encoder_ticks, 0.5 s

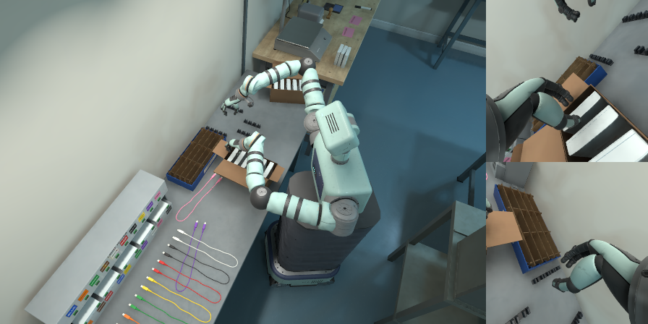R joints 68 112 -61 117 102 -59 52, 462 -425 202, 0 0 -100, 100 -5 0, 32, tips 13 17 105, 20 62 106, 5 62 105. L joints 98 4 -74 80 70 -85 97, 451 -234 127, 10 -6 -99, -85 51 -12, 28, tips 12 -19 105, 20 -60 105, 6 -60 105. Torso joints 238. Base. Camera 492 697 1348, -6 -58 -81, -100 5 3
2827,3317,1355,3380,3207,1381,2639,32,13,17,105,20,62,106,5,62,105,3166,2091,1203,2963,2843,1080,3152,28,12,-19,105,20,-60,105,6,-60,105,238,0,0,2048

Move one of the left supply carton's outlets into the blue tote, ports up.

2827,3317,1355,3380,3207,1381,2639,32,13,17,105,20,62,106,5,62,105,3145,2087,1185,2973,2816,1087,3167,28,13,-20,105,20,-60,105,6,-60,105,238,0,0,2048
